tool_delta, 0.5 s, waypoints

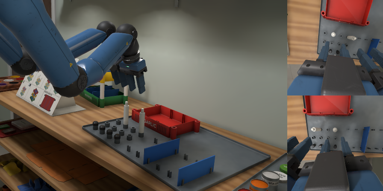R -8 308 1195, 21 94 26, 77 0 -64, 38. L -76 308 1281, 27 94 21, 62 -1 -78, 38. Base. Camera 527, 2 27 96, 100 -6 0

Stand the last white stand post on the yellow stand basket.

R495501642500501498500 L493490641501499498500
